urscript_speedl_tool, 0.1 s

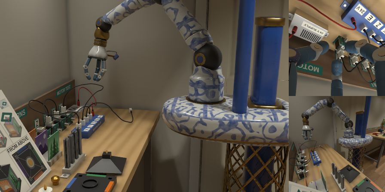R -234 312 1584, -18 97 -18, -6 -19 -98, 29, tips 0 -22 147, 19 11 146, -20 11 147. Base. Camera 510, 0 25 97, 100 0 0

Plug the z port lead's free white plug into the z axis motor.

speedl(in_tool([0.201, -0.035, 0.017, 0.66, 0.09, -0.44]), a=5)
rq_move(203)
set_thumb([0.000, 0.000, 0.000])
set_index([0.000, 0.000, 0.000])
set_middle([0.000, 0.000, 0.000])
set_base([0.000, 0.000, 0.00])
